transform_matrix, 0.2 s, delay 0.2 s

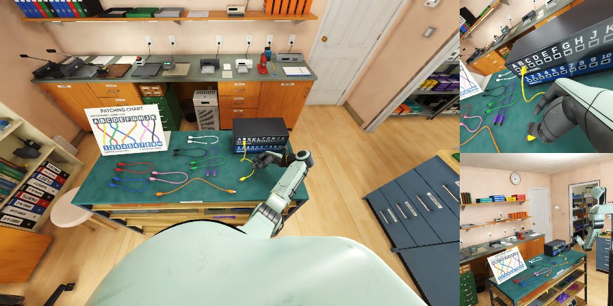R 433 -400 957, 23 86 -46, 79 -44 -42, 9, tips 19 37 149, 21 76 150, 8 53 89, -13 49 79. Base. Head -31 52. Camera 95 -39 1676, 53 -32 -79, -51 -86 0
matrix: 0.566 0.791 0.233 0.433 0.267 -0.443 0.856 -0.400 0.780 -0.423 -0.461 0.957; gripper: 0.009; thumb: 0.019 0.037 0.149; index: 0.021 0.076 0.150; middle: 0.008 0.053 0.089; ring: -0.013 0.049 0.079
base: 0.000 0.000 0.000
head: -0.539 0.907

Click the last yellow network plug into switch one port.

matrix: 0.392 0.911 0.125 0.427 0.512 -0.329 0.793 -0.395 0.764 -0.247 -0.596 0.947; gripper: 0.008; thumb: 0.020 0.037 0.149; index: 0.020 0.076 0.150
base: 0.000 0.000 0.001
